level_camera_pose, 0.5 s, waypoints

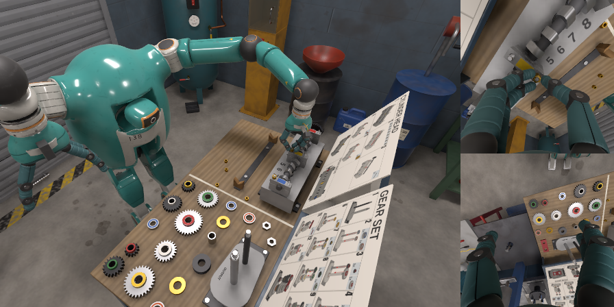R -337 424 348, 0 100 0, 69 0 73, 126, tips 0 -75 146, 12 74 147, -12 74 147. L 236 650 708, -1 100 0, -99 -1 -13, 7, tips 0 14 146, 12 -11 146, -12 -9 146. Base. Camera 1629, 1 70 72, 100 -1 0
R416606337500600500569500573126t500500500i500500500m500500500 L559663427499600500401499487007t500500500i500500500m500500500 B500500500

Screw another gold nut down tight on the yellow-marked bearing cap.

L559663427499600500471500404016t500503500i500495500m500494501
